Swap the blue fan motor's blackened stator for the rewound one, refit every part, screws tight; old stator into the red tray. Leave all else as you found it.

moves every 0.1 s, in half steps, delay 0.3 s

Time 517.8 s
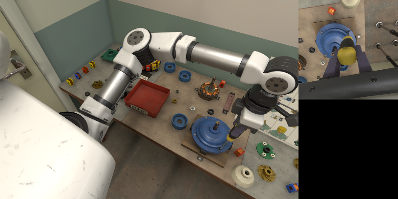C551 R567626314499600500486500401030e492582363

R502508500502380500500e502508504
R500508500502380498500e498502502
R500508500502380498500e500508504
R502508502502378500500e496496500
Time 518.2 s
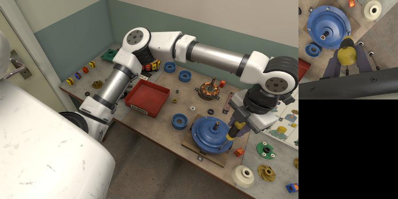C551 R567626314499600500566501425030e492581363

R502508500502378500500e502506502
R502508500502380500500e498498500
R502508502502388500500e494484496
R502508502500426500500
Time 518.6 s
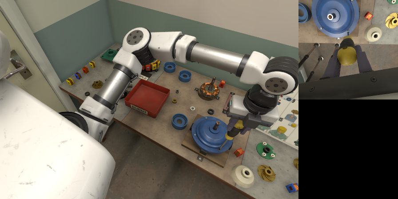C551 R567626314499600500599501490030e492581363

hold
R500508500500494500500
hold
hold
